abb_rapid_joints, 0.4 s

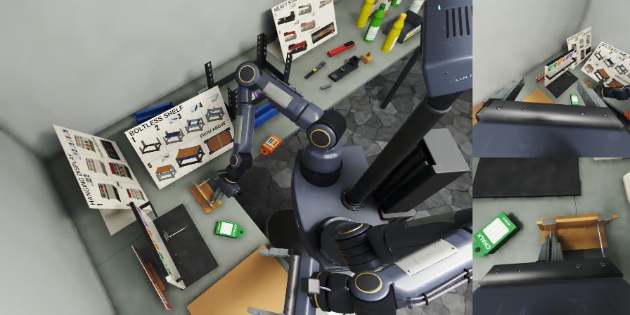R joints 38 67 40 120 35 -36 78, 478 -98 32, 51 34 -79, 55 -84 0, 3. L joints 20 -35 1 122 29 43 121, 357 278 478, 83 -25 -50, -29 -96 0, 110. Torso joints 575. Base. Camera 392 352 1149, -1 -50 -87, -100 8 -3
T_ROB_R: MoveAbsJ [37.6,67.1,40.2,119.9,34.9,-36.2,77.6], vmax, fine, tool0;
T_ROB_R: g_MoveTo 2.6;
T_ROB_L: MoveAbsJ [19.7,-35.2,1.0,121.9,29.4,43.2,121.2], vmax, fine, tool0;
T_ROB_L: g_MoveTo 110.0;
Set_torso [574.7];
Set_base [0.0,0.0,0.0];

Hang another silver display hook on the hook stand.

T_ROB_R: MoveAbsJ [36.1,62.9,41.2,121.5,39.2,-35.2,77.5], vmax, fine, tool0;
T_ROB_R: g_MoveTo 0.0;
Set_base [0.1,0.0,0.0];
